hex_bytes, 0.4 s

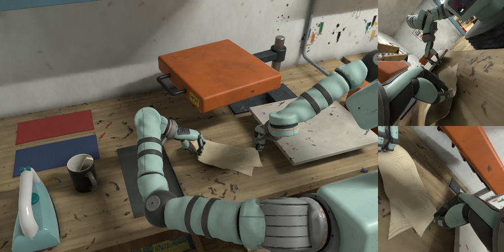R 223 770 874, -1 100 2, -20 -2 98, 0, tips 13 35 104, 17 44 105, 4 44 105. L 20 770 854, 30 95 5, -94 31 -17, 0, tips 13 -32 104, 18 -45 105, 3 -45 105. Camera 832, -1 61 79, 100 1 0

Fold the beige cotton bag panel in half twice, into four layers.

80480286D8027FC839FF37F378881480486B81E800864811800800800800800800FFF800800800800800800800800800
